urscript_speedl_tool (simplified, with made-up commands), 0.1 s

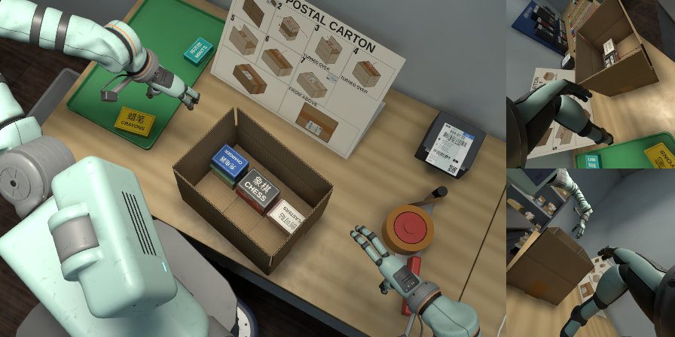R 232 1039 202, -39 81 42, -46 -57 68, 81, tips 13 -31 88, 18 110 90, 4 111 91. L -158 1009 532, -10 98 14, -97 -13 18, 74, tips 12 5 104, 18 -82 106, 4 -82 105. Base. Camera 1245, 1 94 35, 100 -1 0

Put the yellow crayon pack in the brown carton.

right: speedl(in_tool([0.000, 0.000, 0.000, 0.00, 0.00, 0.00]), a=5)
right: rq_move(0)
right: set_thumb([0.000, 0.000, 0.000])
right: set_index([0.000, 0.000, 0.000])
right: set_middle([0.000, 0.000, 0.000])
left: speedl(in_tool([0.002, 0.020, 0.034, 0.05, 0.00, 0.35]), a=5)
left: rq_move(19)
left: set_thumb([0.000, 0.000, 0.000])
left: set_index([0.000, 0.000, 0.000])
left: set_middle([0.000, 0.000, 0.000])
set_base([0.000, 0.000, 0.00])
